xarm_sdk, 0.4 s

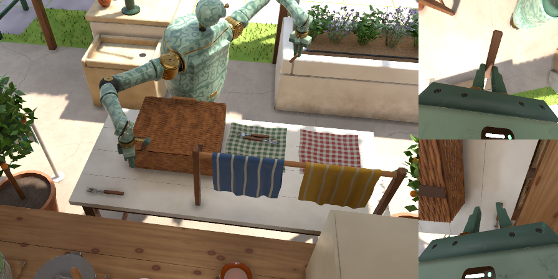R 280 -674 166, 1 0 -100, 81 -58 1, 34. L 393 438 215, 0 -1 -100, -100 -7 0, 15. Base. Camera 1268 -1242 1474, -46 50 -73, 74 68 0
right.set_servo_cartesian([280.4, -674.0, 165.9, 179.6, -0.6, 54.6])
right.set_gripper_position(263)
left.set_servo_cartesian([392.7, 437.6, 214.6, -179.9, -0.4, -85.9])
left.set_gripper_position(116)
base.move(0.0, 0.0, 0.0)

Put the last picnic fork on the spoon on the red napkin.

right.set_servo_cartesian([263.6, -731.8, 145.6, 179.9, -0.9, 39.3])
left.set_servo_cartesian([392.6, 437.6, 214.8, -179.9, -0.4, -85.9])
left.set_gripper_position(71)
